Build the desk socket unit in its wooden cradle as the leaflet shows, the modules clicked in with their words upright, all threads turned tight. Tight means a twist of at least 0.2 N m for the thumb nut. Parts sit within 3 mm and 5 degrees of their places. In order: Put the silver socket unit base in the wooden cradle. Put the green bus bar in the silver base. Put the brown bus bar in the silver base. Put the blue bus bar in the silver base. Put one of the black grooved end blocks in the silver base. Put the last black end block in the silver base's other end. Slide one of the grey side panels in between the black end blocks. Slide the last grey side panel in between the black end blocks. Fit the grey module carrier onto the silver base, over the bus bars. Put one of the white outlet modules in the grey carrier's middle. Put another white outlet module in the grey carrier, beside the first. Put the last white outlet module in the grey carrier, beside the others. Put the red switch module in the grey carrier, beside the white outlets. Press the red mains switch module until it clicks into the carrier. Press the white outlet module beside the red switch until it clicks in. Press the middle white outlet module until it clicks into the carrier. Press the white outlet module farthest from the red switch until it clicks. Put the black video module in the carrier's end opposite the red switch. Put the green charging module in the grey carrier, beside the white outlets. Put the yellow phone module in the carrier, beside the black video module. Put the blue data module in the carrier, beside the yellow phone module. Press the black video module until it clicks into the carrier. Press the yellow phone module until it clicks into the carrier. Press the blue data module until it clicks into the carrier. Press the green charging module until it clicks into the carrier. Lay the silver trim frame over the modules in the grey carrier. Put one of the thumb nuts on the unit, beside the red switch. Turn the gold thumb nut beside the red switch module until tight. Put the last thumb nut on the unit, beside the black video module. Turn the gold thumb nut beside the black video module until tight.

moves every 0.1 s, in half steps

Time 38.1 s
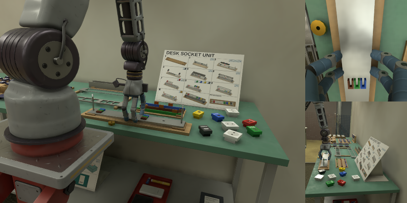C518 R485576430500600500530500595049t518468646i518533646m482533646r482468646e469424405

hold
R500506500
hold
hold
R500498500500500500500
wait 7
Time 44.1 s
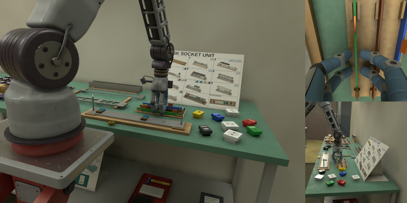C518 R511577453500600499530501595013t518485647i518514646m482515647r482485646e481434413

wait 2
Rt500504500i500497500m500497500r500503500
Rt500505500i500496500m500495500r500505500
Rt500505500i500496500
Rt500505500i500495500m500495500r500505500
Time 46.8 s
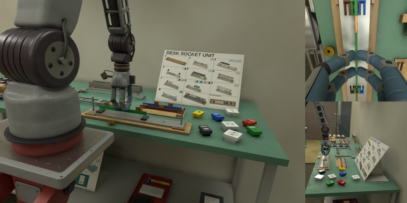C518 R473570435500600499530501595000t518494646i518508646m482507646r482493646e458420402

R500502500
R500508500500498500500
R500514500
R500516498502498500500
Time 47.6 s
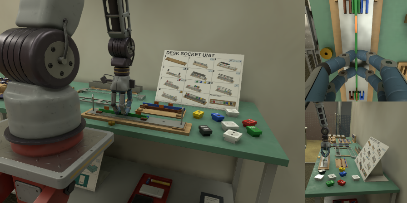C518 R473574434500600500529500596000t518494646i518508646m482507646r482493646e460422405

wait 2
Rt500509496i500487494m500487494r500512494
Rt500501500i500499500m500499500r500501500
Rt500499500i500501500m500501500r500499500
hold
Rt500499499i500500499m500500499r500500499
Ri500501499m500501499r500499499
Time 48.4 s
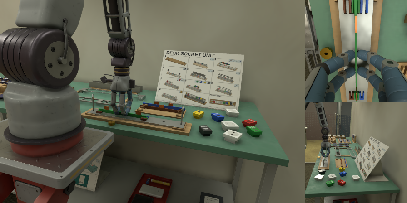C518 R473574434500600500529500596003t518491646i518510646m482509646r482491646e460422405

Rt500495500i500505500m500505500r500495500
Rt500494500i500506500m500506500r500494500
Ri500504501m500504501r500496501
Rt500498500
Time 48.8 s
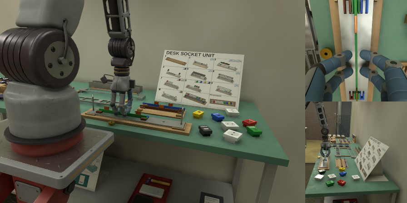C518 R473574434500600500529500596013t518486646i518515646m482514646r482486646e460422405

hold
R500498500
R500490500
R502476502
R515470509
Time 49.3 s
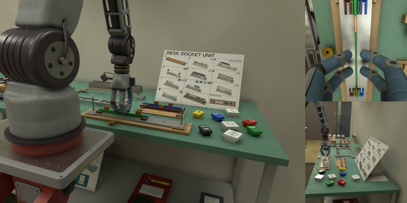C518 R473571435500600500529500596014t518486646i518515647m482515647r482486647e459421403

R537472522498500498500
R562480536498500496500
R583486547498500494500
R595490555498502494500
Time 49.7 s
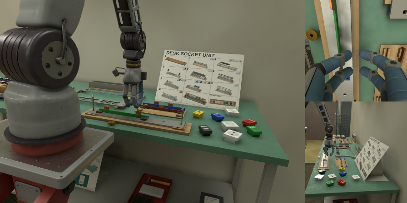C518 R487567442502600499529501596014t518486646i518515647m482515647r482486647e462421402

R602494558498502492500
R602494560498500492500
R600496558498500492500
R589498553500500492500
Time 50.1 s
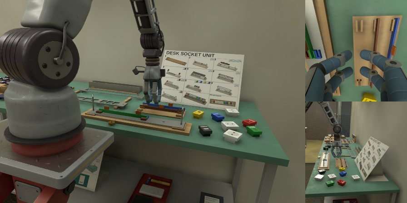C518 R504566453506600497530501595014t518486646i518515647m482515647r482486647e471427408

R575500544500500492500
R558504533
R541508524
R525508515
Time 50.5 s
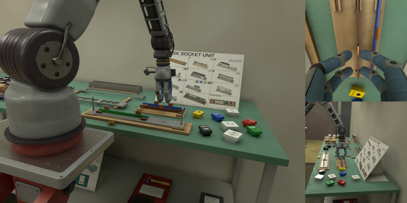C518 R518567460509600496530501595014t518486646i518515647m482515647r482486647e476432413

hold
hold
hold
R500514500
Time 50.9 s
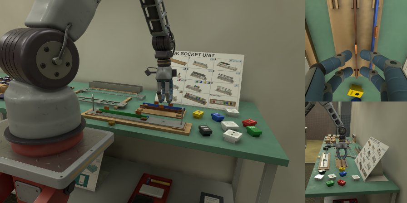C518 R518567461510599497530500595014t518486646i518515647m482515647r482486647e477433413

R500528502
R500534502
R500526500
R500516500
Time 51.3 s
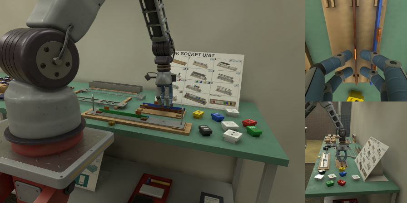C518 R519573461510599497530500595014t518486646i518515647m482515647r482486647e479436416

hold
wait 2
Rt500503500i500496500m500496500r500503500
Rt500504500i500495500m500495500r500505500
Rt500504500i500494500m500494500
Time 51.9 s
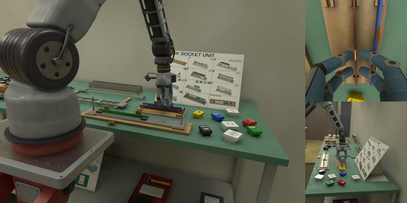C518 R518573461510599497530500595011t518487646i518514647m482513647r482487647e479436416

Rt500504501i500494500m500494500r500505500
Rt500504501i500494500m500494500r500505500
Rt500505500i500495500r500505500
Rt500506497i500491496m500492496r500507497
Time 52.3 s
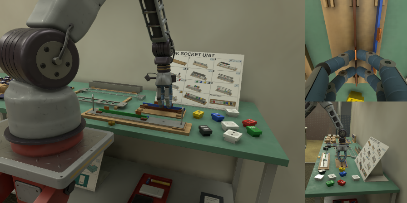C518 R518573461510599497530500595000t518492647i518508648m482507647r482493647e479436416

Rt500517490i500474485m500475485r500524486
R500492500t500527482i500461470m500462471r500537472
R500474500t500530479i500458465m500459466r500540467
R498450496t500530480i500458466r500540468
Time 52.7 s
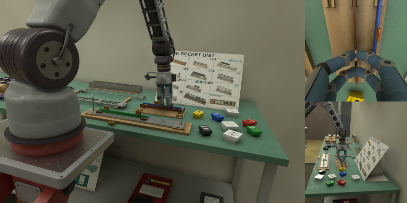C518 R518571461510599496530501595000t518494646i518506646m482504645r482495645e479435415

R492426494500502500500m500460468
R475412481
R454404469
R431410450
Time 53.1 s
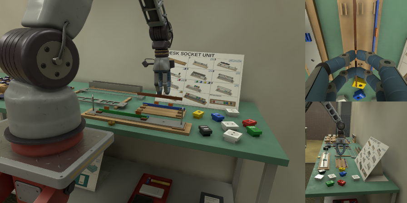C518 R514555457510599497531500595000t518494645i518506646m482504645r482495645e470425405

R412428437
R400444430
R396452426
R396466426
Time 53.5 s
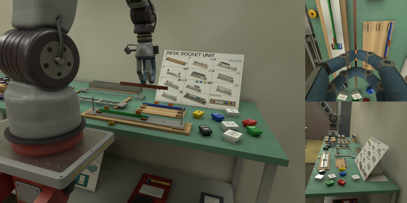C518 R497543446510599497531500595000t518494645i518506646m482504645r482495645e455414387

R395486424
R412526437
R441574457
R471606480
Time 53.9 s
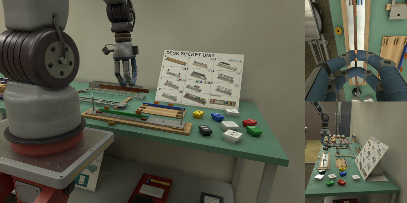C518 R479543432510599497531500595000t518494645i518506646m482504645r482495645e448411378

R487604491
R496582498
R500560500
R500536500
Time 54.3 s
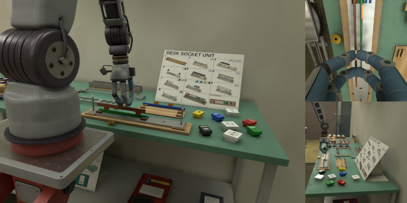C518 R476562430510599496531501595000t518494645i518506646m482504645r482495645e454416395

R500516500
R500504500
hold
hold
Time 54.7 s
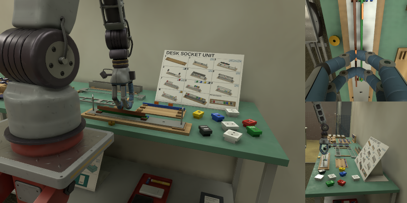C518 R476566430510599496531501595000t518494645i518506646m482504645r482495645e455417397

R500500500504498500500
R500502498510498497500
R500508498
R500514500
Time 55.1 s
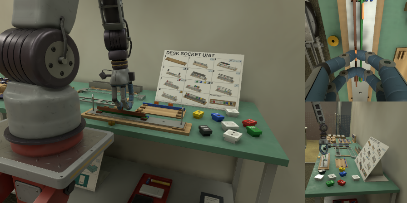C518 R476567430511599501530496595000t518494645i518506646m482504645r482495645e455417396

R500516502
R500512500
R500510498
R500508498
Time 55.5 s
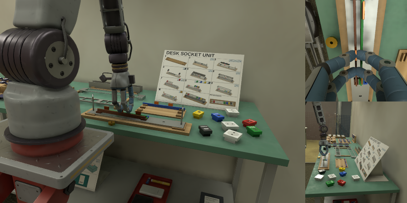C518 R476569430511599501530496595000t518494645i518506646m482504645r482495645e456419399

R500506500
hold
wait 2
Rt500522487i500466477m500468478r500532479
Rt500508496i500487494m500488494r500512494
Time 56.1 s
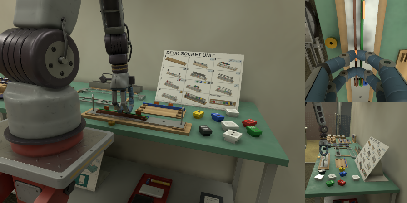C518 R476570430511599501530496595000t518494646i518506646m482504645r482495645e457419400

R500498500t500499500i500500501m500500501r500500501
Ri500501500m500501500r500499500
hold
Rt500500499i500500499m500500499r500500499
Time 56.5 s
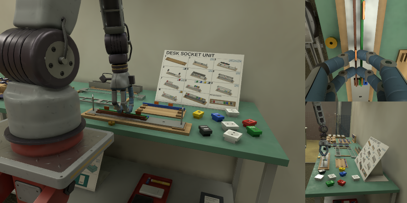C518 R476570430511599501530496595001t518492646i518509647m482507646r482493646e457419400

Rt500498499i500502499m500502499r500498499
Rt500494500i500506499m500506500r500495500
Rt500493500i500507499m500506500r500495500
Rt500496501i500505500m500506501r500495501
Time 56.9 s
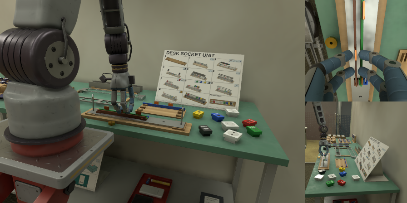C518 R476570430511599501530496595012t518486646i518514646m482512646r482488646e457419400

Ri500502501
hold
R500498500
hold
R500496500r500499500
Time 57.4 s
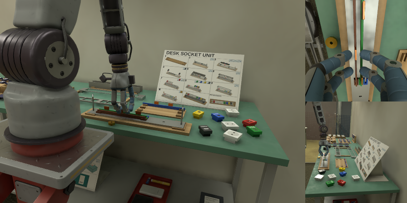C518 R476569430511599501530496595014t518485646i518515647m482514647r482486646e456419400

R500484502
R506470506
R523470525
R545480550
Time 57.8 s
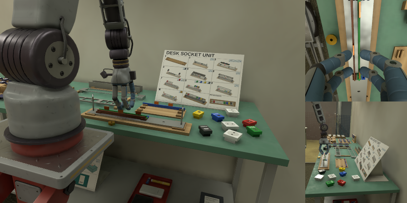C518 R478565432511599501530496595014t518485646i518515647m482514647r482486646e455417396

R564492570498500500500
R575498584496500500500
R581502591
R584504593498500500500
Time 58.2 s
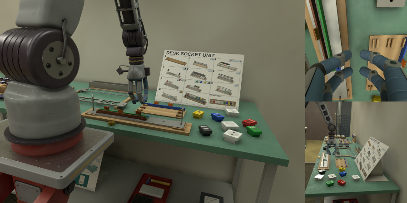C518 R492564448510599499530498595014t518485646i518515647m482514647r482485646e462422404

R583504591498500500500
R581506587
R571506578498500500500
R558508565
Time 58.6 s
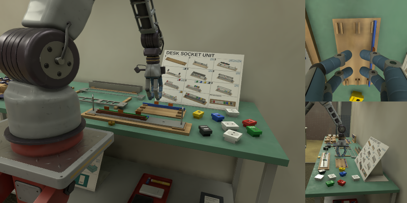C518 R508565466509600497530500595014t518485646i518515647m482514647r482485646e471431415

R541510546
R526512531500500498500
R513508515
hold
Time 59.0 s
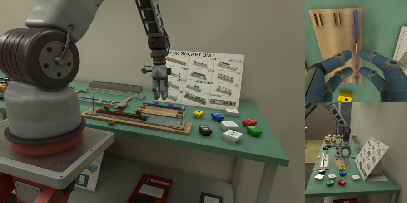C518 R514567473510599496530501595014t518485646i518515647m482514647r482485646e475436420

hold
hold
R500514500
R500528500
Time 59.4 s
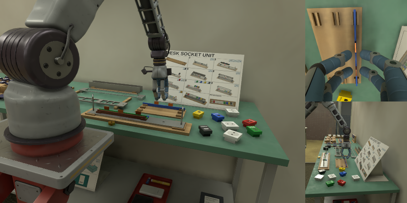C518 R514568473510599496530500595014t518485646i518515647m482514647r482485646e475436420

R500534498
R500526498
hold
R500506500
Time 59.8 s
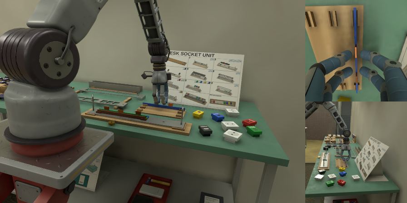C518 R514573473510599496530500595014t518485646i518515647m482514647r482485646e477439422

hold
hold
Rt500503500i500496500m500497500r500503500
Rt500505500i500495500m500495500r500504500
Ri500494500r500504500
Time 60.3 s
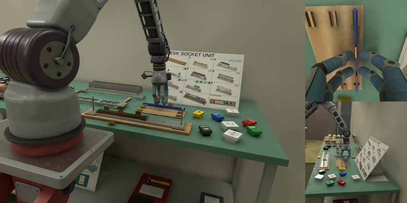C518 R514573473510599496530500595007t518489646i518511647m482511647r482488646e477439422

Rt500505500i500494500m500495500r500505500
Rt500505500i500494500m500495500r500505500
Rt500505500i500495500m500495500r500505500
Rt500499500i500499499r500505500
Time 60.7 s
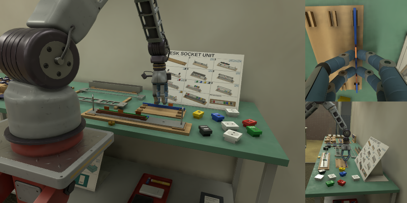C518 R514573473510599496530500595000t518492647i518508648m482507647r482492647e477439422

Rt500512494i500481490m500484492r500516492
R498492500t500523486i500466477m500469479r500531479
R496478498t500532478i500457465m500459465r500540466
R483470487i500458466m500460467r500539468
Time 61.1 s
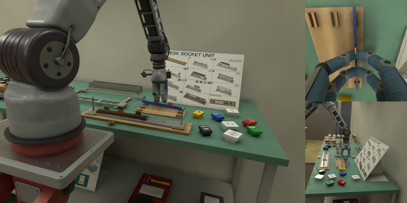C518 R514570472510599496530500595000t518494646i518506646m482505645r482495645e476438421

R464472470i500458467
R441478453t500530480m500460468
R422484440
R410488431
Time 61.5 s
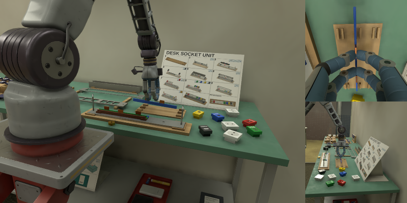C518 R501566462510599497530500595000t518494646i518506646m482504645r482496645e469430415

R404490425
R404492425
R406492427
R414494435
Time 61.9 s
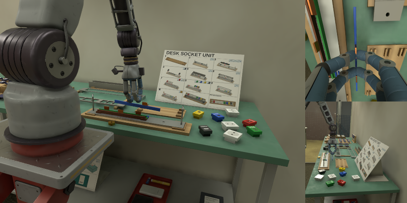C518 R484565449511599497530500595000t518494646i518506646m482504645r482496645e459422406

R427496444
R445502457
R460506468
R477508481
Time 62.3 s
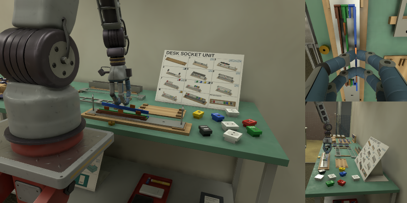C518 R472565439510599497530500595000t518494646i518506646m482504645r482496645e452419401

R490504493
hold
hold
R500508500500500496500
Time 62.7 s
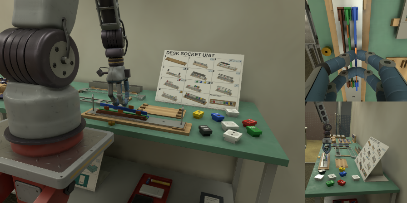C518 R471566439510599496530500595000t518494646i518506646m482504645r482496645e452419401

R500514500502500494500
R498516500
R498514498
R500512498
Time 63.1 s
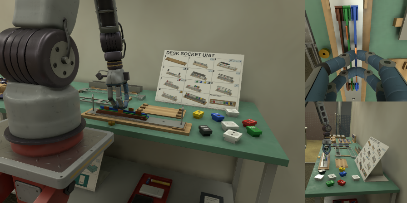C518 R471569438513599497530499595000t518494645i518506646m482504645r482496645e452420404

R500508500
hold
hold
R500504500
R502504500
